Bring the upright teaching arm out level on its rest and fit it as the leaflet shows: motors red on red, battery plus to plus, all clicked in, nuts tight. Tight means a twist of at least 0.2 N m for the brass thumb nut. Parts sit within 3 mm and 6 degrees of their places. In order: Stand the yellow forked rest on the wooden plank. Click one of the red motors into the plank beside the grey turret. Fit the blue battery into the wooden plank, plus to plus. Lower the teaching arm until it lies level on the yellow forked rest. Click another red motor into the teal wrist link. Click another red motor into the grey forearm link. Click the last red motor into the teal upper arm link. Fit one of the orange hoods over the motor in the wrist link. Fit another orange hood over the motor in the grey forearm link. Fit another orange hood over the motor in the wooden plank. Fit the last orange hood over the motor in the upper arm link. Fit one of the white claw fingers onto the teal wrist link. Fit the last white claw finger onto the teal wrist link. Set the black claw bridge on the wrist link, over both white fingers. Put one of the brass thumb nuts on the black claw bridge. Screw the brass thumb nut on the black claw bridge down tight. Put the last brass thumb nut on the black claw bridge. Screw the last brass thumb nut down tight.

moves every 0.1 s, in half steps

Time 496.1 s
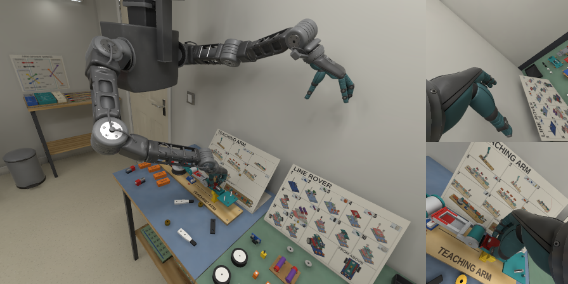C528 R516657435500600500572500570020t515529624i524565625m506563625r490540566e422576387 L599536415525596515416514552096t515512623i521394624m504394625r487393622e521513498

Rt500504500i500496500m500501500
Rt500499500i500495500m500501500
Rt500505499i500498500m500496499
Rt501516495i499493498m500490497r500500497
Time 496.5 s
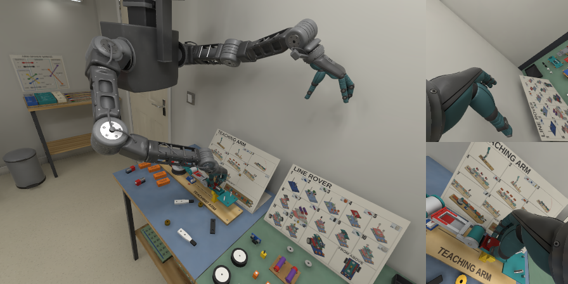C528 R516657435500600500572500570018t515530624i524562626m506563626r490540566e422576387 L599536415525596515416514552096t515512623i521394624m504394625r487393622e521513498

Rt503527490i498488495m499486494
R500500500t503529488i498487494m499485493r500500497
Rt503529488i497486495m499485493r500500497
Rr500500497
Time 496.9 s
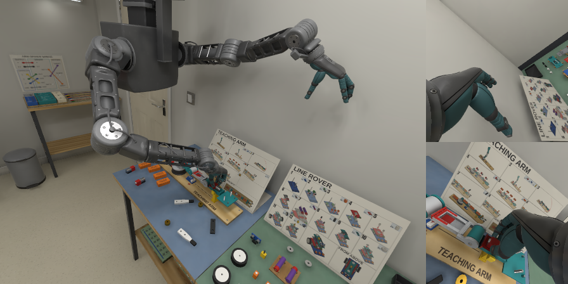C528 R516657435500600500572500570015t515532624i523562625m506562625r490540562e422576387 L599536415525596515416514552096t515512623i521394624m504394625r487393622e521513498

Rr500500497
Rr500500497
hold
R497508500r500501497
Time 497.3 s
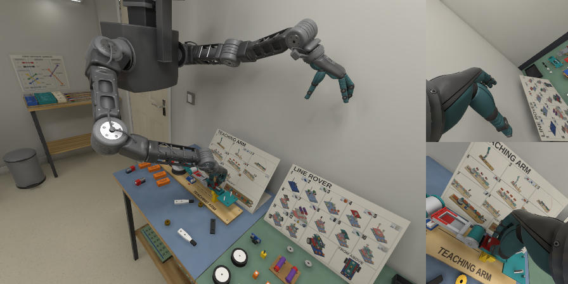C528 R516657435500600500572500570015t515532624i523562625m506562625r490540558e422576387 L599536415525596515416514552096t515512623i521394624m504394625r487393622e521513498

R494514499
R493520500
R490528500500500503500r500501499e502502503
R489532498
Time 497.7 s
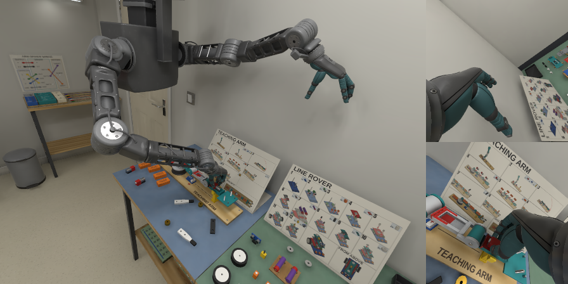C528 R517658435501600501572499569015t515532624i523562625m506561625r490542556e422576388 L599536415525596515416514552096t515512623i521394624m504394625r487393622e521513498

R485538496
hold
R483536498
hold
hold
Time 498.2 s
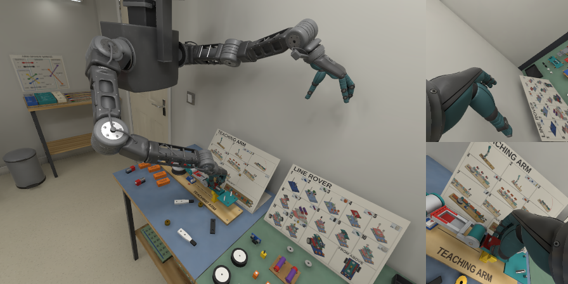C528 R517658435501600501572498569015t515532624i523562625m506561624r490542556e423576388 L599536415525596515416514552096t515512623i521394624m504394625r487393622e521513498

R488522497
R492512499
R496502498
R500492500
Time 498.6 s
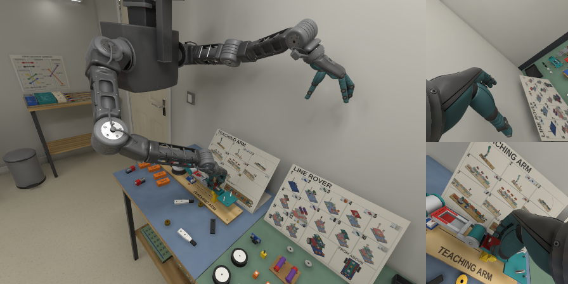C528 R516658435500600500572500570015t515531624i523562625m506561625r490542556e423576387 L599536415525596515416514552096t515512623i521394624m504394625r487393622e521513498

R500492500
hold
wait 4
R503496500
hold
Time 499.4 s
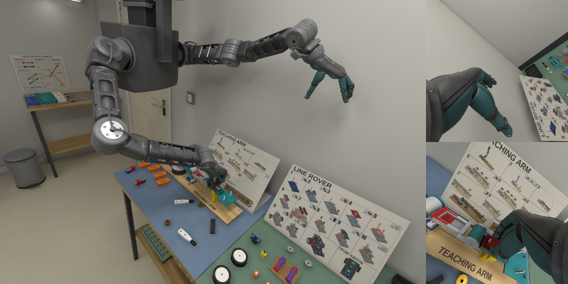C528 R516657435500600500572500570015t515531624i522562625m506561625r490542556e423576387 L599536415525596515416514552096t515512623i521394624m504394625r487393622e521513498

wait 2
R502500499t501515495i500493497m500492497
R502502499t499500500i500499500m500499500
R500506500t500498500i500502500m500502500
R500504500t500497500i499504500m500504500
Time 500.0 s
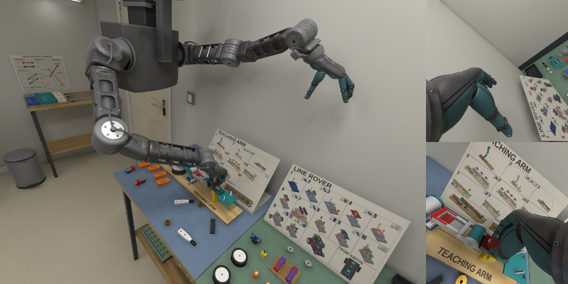C528 R517657435500600500572500570020t516528624i523563625m506563625r490542556e423576387 L599536415525596515416514552096t515512623i521394624m504394625r487393622e521513498

R499486498t500492500i500510500m500510500r500499502
R496464501500498500500m500509500r500499505
R474450505500486500500t499495500i501505500r500498507
R446452511500474500500
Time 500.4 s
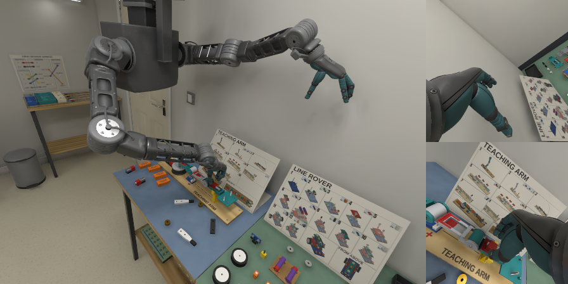C528 R513650436500600500567500574036t515521624i523572625m507572625r490540562e421574385 L599536415525596515416514552096t515512623i521394624m504394625r487393622e521513498

R416474518500460500500r500500505
R398502524500450500500r500500503
R388518527501444502500t500501500
R385520527501444502500r500500501e464490485
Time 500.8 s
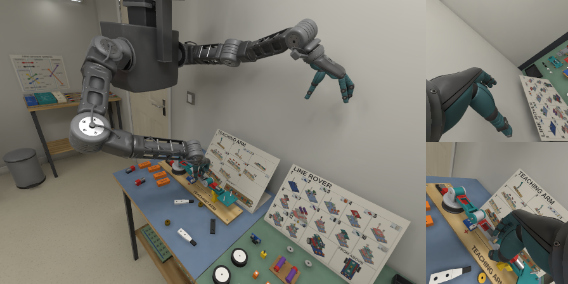C528 R492650441500600500538500593036t515521624i523572625m506572625r490540566e412571380 L599536415525596515416514552096t515512623i521394624m504394625r487393622e521513498

R387520526501444502500e468490487
R388520527501444502500e471494492
R388520527501444502500e474496495
R387520526501444502500
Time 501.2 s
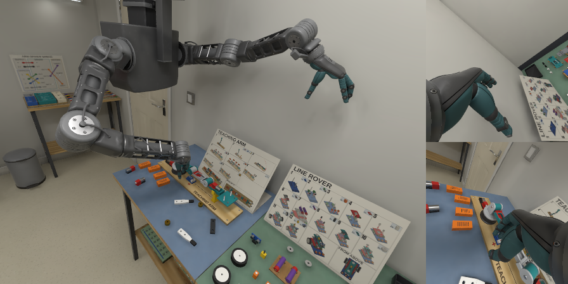C528 R469654446500600500499500600035t515522624i523572625m506572625r490540566e406569378 L599536415525596515416514552096t515512623i521394624m504394625r487393622e521513498

R387520526501444502500
R389520526500444500500
R389518526500444500500
R388518527501444502500
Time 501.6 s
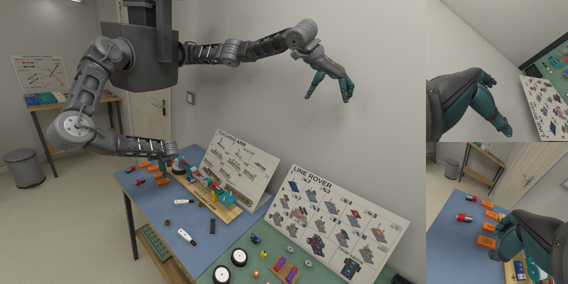C528 R446658452500600500460500591035t515522624i523572625m506572625r490540566e401569378 L599536415525596515416514552096t515512623i521394624m504394625r487393622e521513498

R388518527501444502500
R389518526500446500500e496508505
R394518525500448500500
R406518521500452500500
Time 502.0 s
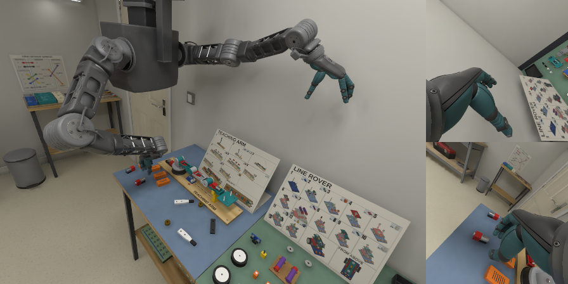C528 R424662457500600500428500570035t515522624i523572625m506572625r490540566e399571379 L599536415525596515416514552096t515512623i521394624m504394625r487393622e521513498

R430522518501466502500
R457524510500480500500
R482516503498490501500
R494506502
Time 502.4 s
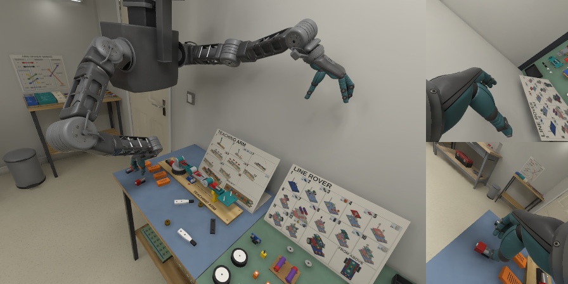C528 R416666459500600500419500559035t515522624i523572625m507572625r490540566e399574381 L599536415525596515416514552096t515512623i521394624m504394625r487393622e521513498

hold
hold
hold
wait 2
R500502500
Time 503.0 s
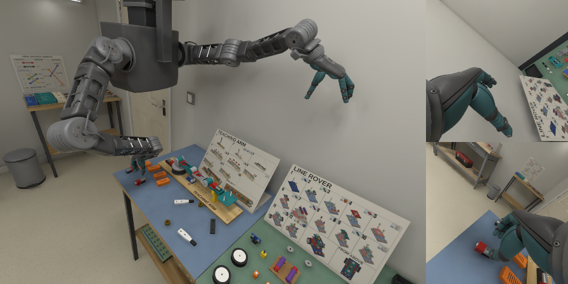C528 R416666459500600500419500559035t515522624i523572625m507572625r490540566e399574381 L599536415525596515416514552096t515512623i521394624m504394625r487393622e521513498

hold
hold
hold
R498514494t500503500i500499500
R493530488t501507499i500497500m500497500r500500498
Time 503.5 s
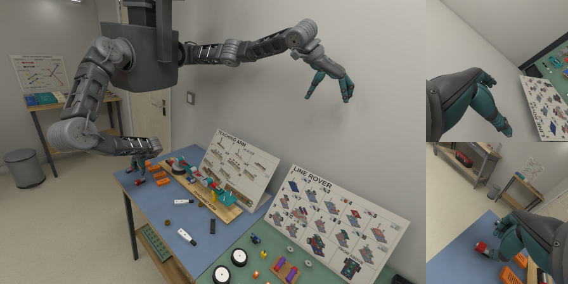C528 R416667459500600500419500559034t515523624i523571625m507572625r490540566e399574381 L599536415525596515416514552096t515512623i521394624m504394625r487393622e521513498

R489542486502500499500t500502500i500499500m500499500r500500499
R492546489t500498500r500500501
R495544494r500500501
R499536498r500500501
